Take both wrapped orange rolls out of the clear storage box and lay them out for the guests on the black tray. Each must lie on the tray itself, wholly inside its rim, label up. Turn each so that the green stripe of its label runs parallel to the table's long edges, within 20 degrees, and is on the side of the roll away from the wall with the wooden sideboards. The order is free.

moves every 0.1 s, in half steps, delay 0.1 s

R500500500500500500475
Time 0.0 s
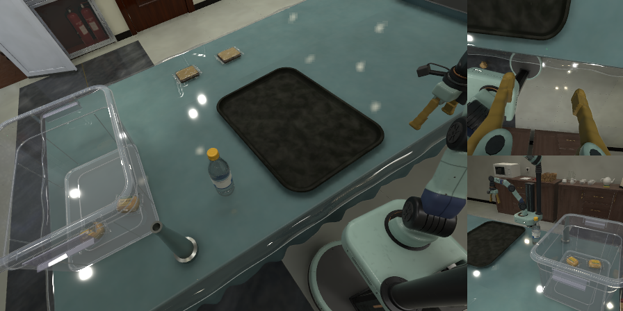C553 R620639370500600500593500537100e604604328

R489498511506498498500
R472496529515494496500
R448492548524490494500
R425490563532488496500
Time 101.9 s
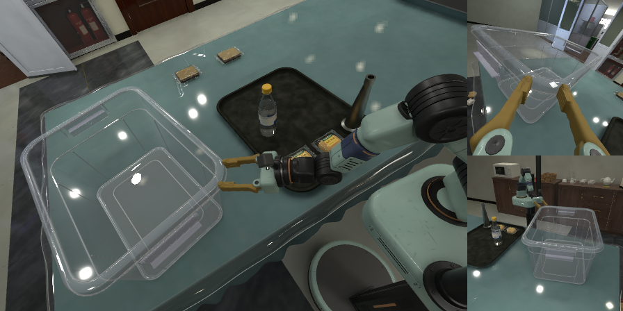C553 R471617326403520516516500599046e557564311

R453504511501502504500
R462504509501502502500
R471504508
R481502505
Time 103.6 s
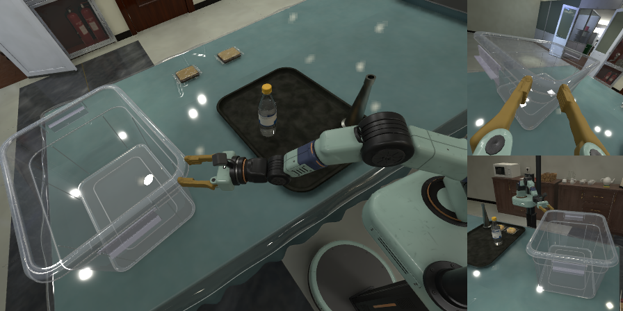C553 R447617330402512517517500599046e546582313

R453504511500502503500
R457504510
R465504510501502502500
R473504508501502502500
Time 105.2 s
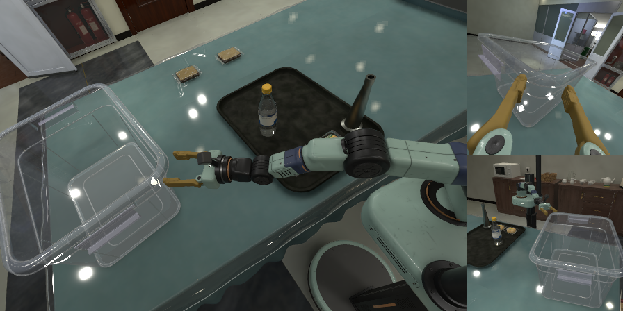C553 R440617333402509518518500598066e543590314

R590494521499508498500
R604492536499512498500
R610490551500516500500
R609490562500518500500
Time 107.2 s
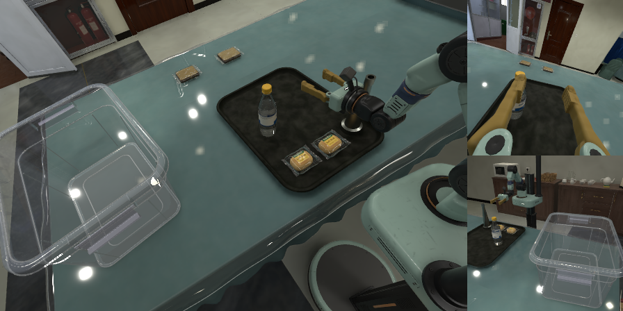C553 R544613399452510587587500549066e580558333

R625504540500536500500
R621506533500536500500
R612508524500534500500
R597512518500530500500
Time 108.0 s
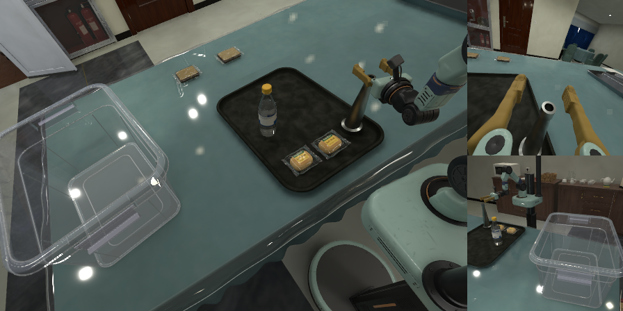C553 R585616409490510599599500510066e592560340

hold
hold
hold
R505516504
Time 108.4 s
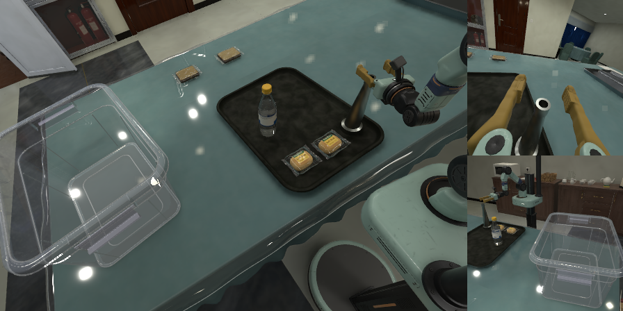C553 R587617410492510599600500508066e593561341

R508532504500502500500
R510544503
R507546502
R504542502
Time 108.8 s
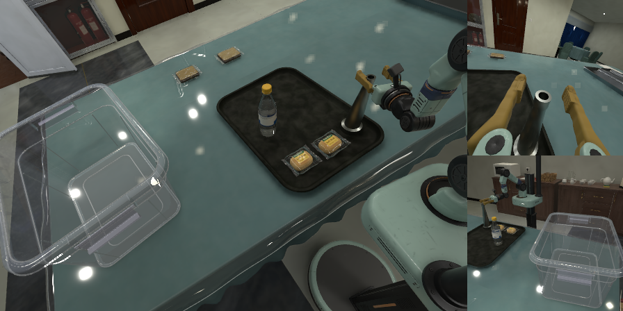C553 R589624410493510599600500507066e593566346

R500534500
R499520498
hold
R500500500
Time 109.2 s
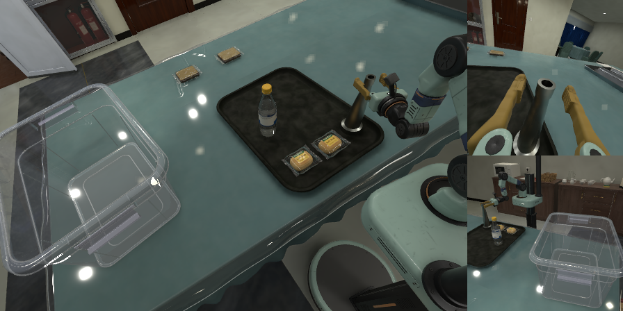C553 R589630410493510599600500507066e593572351

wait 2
R500500500500502500460
R500500500500502500460
R500500500500500500460
hold
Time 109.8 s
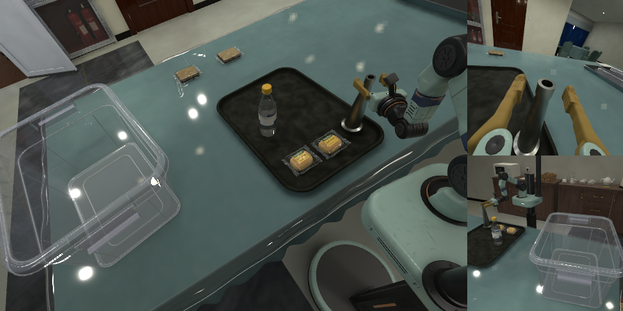C553 R589630410494510599600500506066e593572351

hold
R500500500500500500470
hold
hold
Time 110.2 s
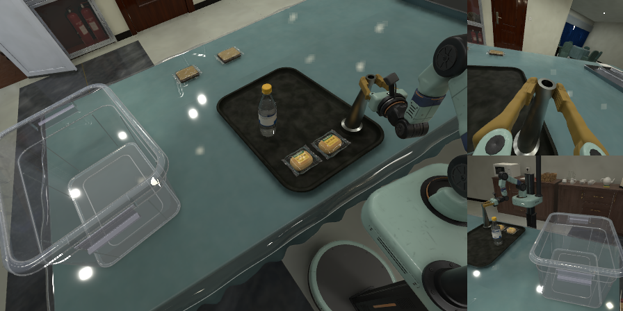C553 R589630410494510599600500506028e593572351

hold
hold
hold
hold
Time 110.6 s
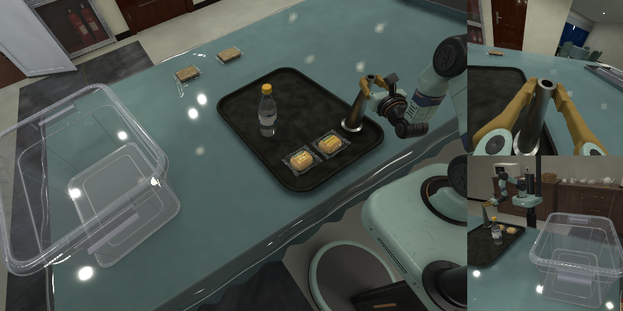C553 R589630410494510599600500506027e593572351

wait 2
R500490500
R498474501
R495452504
R490430503501496502500
R468418502503492500500
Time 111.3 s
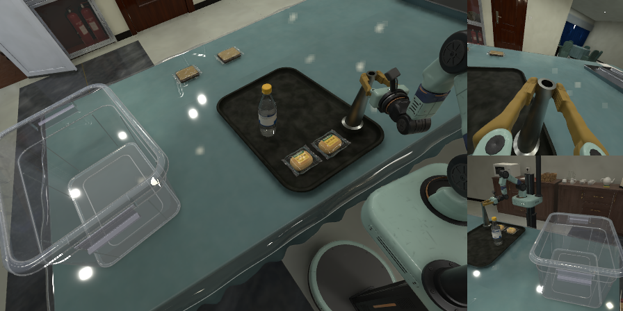C553 R589625411494511599600500506027e593567347

R443418498503484500500
R418432495503478500500
R400452489503472500500
R390472482504470499500
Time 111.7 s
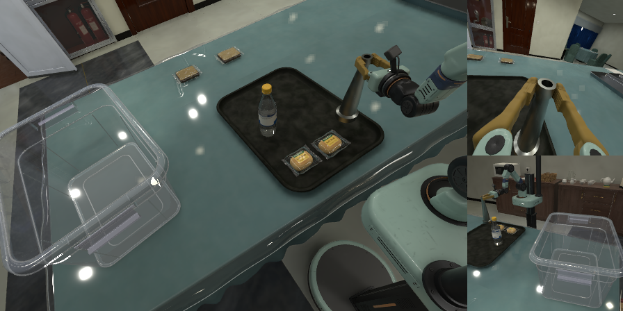C553 R578609411484512598599501516027e591556333

R388484473503468500500
R389490464503468500500
R393494456502468499500
R395496450502468499500
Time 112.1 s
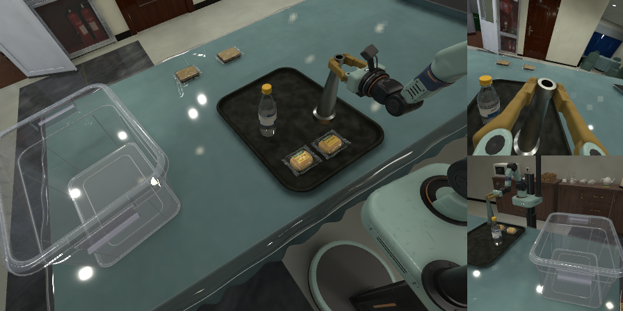C553 R555605406464510593593501536027e586554329

R396496444503466500500
R399496439503466500500
R404498435500468500500
R408498430500468500500
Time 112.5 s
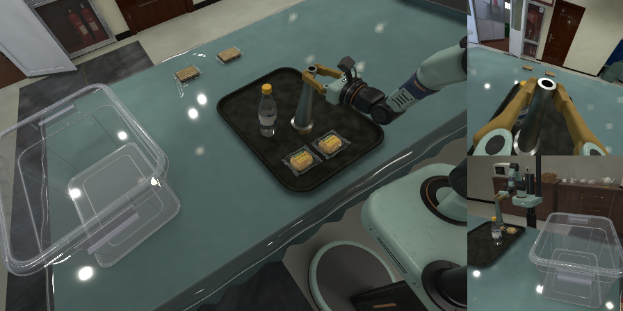C553 R534604395444509583583500556027e581554326

R410498426503466500500
R412498422503466500500
R415498419501468502500
R420496416501468502500
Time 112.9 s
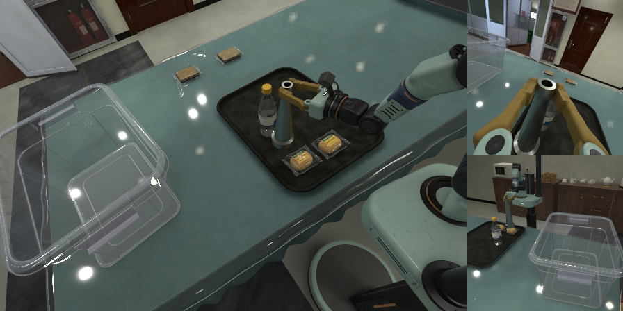C553 R515604380428509568569500573027e576554323

R421496412504468502500
R423498410504468502500
R426498411501468502500
R426498411501470502500
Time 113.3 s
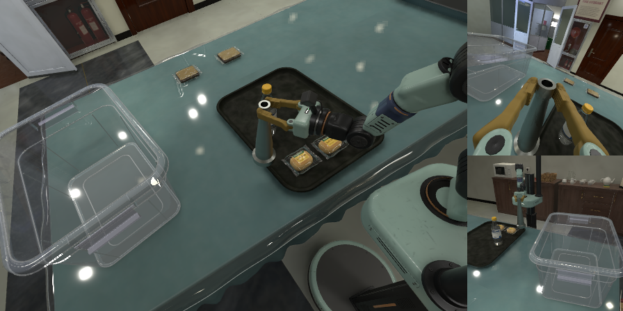C553 R499603362415507552552500585027e571555319

R424496412502472503500
R421496414502472503500
R419496418501472502500
R414496428501476502500
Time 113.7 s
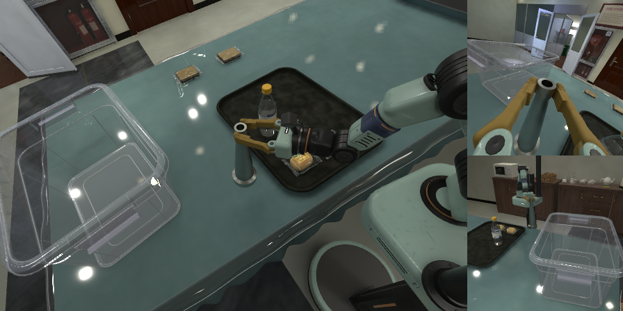C553 R483603344406505534534501594027e566558315

R406496441502480503500
R404498458502484503500
R408500475502490503500
R419500490501494502500
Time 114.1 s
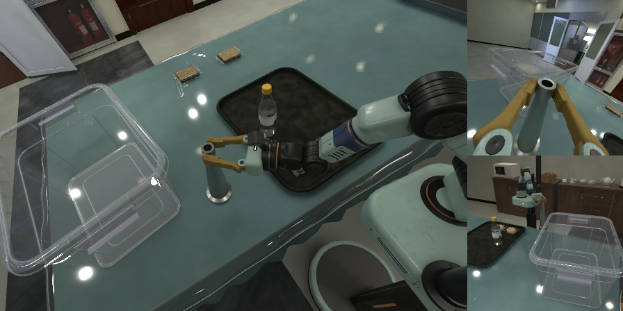C553 R463602332402503520520500598027e557564312

R430498498
R442498504
R455500507
R472500506
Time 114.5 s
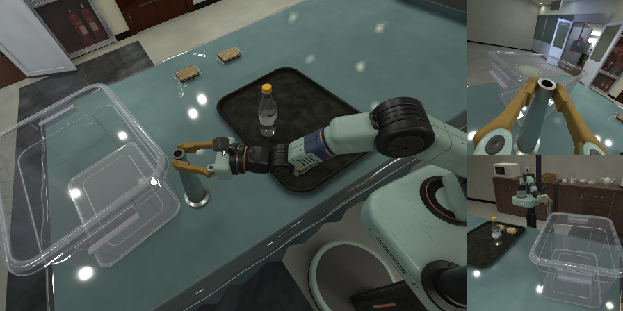C553 R448602330402502518518500598027e549574312

R489500506
R500500503500500503500
hold
hold
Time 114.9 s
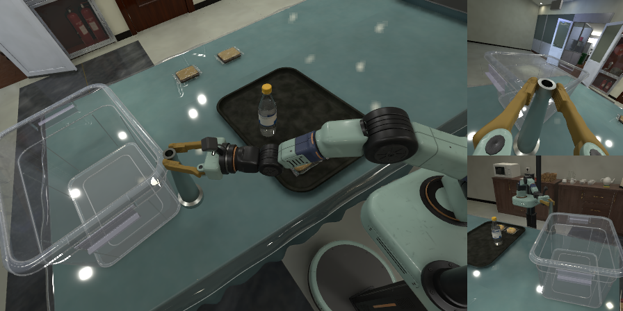C553 R444602331402502517517500598027e547578313

hold
hold
R494500502
R486500501
R483500501
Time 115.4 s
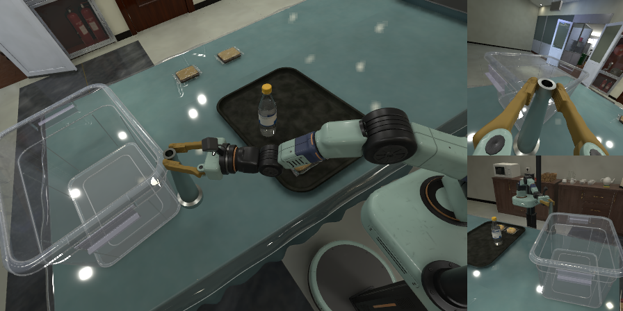C553 R443602331402502517517500598027e547579313

R481500502502498499500
R481498502
R482498503
R481498502
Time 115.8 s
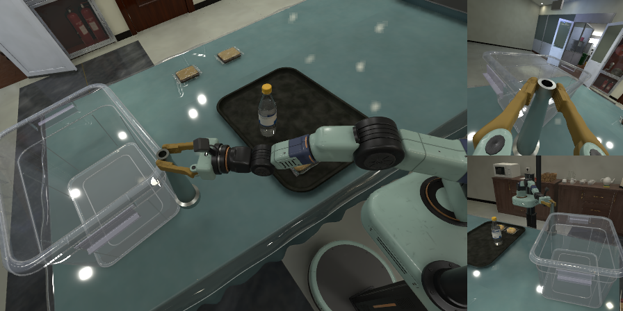C553 R439602332401503517517500599027e545584313

R480500503500500503500
R482498503
R485498504
R485498504
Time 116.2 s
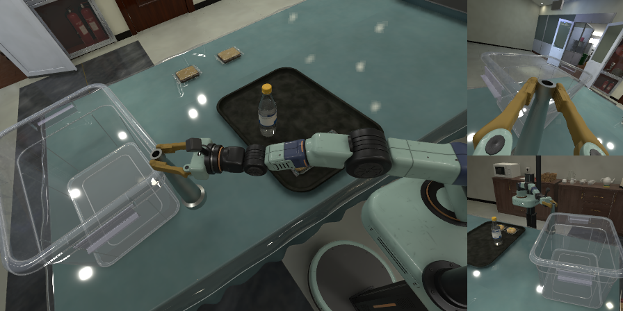C553 R435602332401502516516500599027e543592314

hold
Re497550500
hold
Re500522497
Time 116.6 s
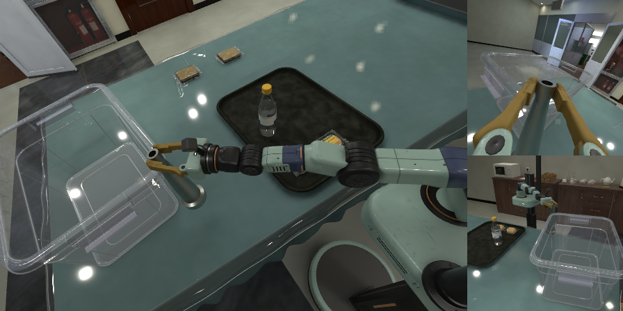C553 R433603332401502516516500599027e542601314

R501496502501500502500
hold
hold
R506498511501502502500
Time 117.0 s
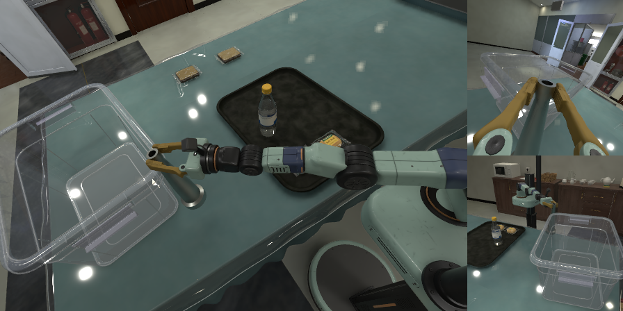C553 R433602332401502516516500599027e542603314

R513498520501504504500e506438505
R520498530501506504500
R529496544501510504500
R528504552501510504500
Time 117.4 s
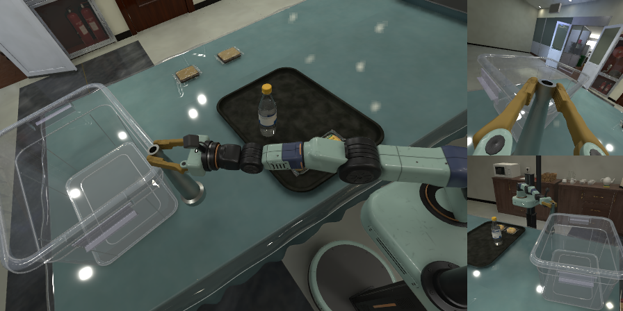C553 R435602336402499519519500598027e542595315

R518496549501510504500
R513498540501508504500
R508498524
hold
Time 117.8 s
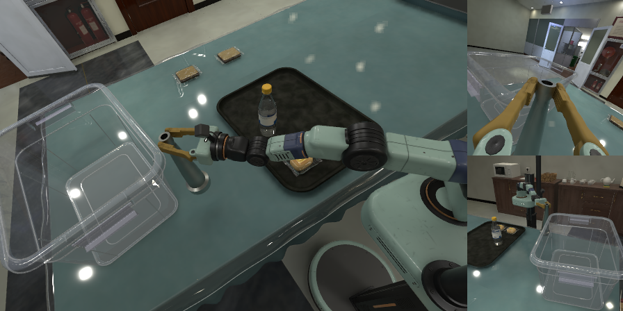C553 R439602345403496525525499597027e544591318

hold
hold
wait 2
R504498499
R504496499
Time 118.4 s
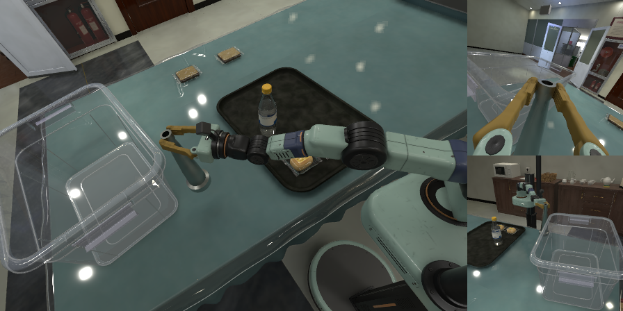C553 R439602346403496526526500597027e544591318

hold
hold
hold
R502500499
R502508499e500510500
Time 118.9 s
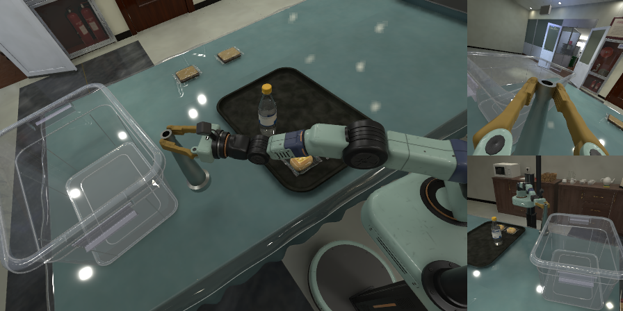C553 R439602346403496526526500597027e544591318

R503524500e500526500
R503540500e500540500
R501550502e500548500
R500546500e499546498
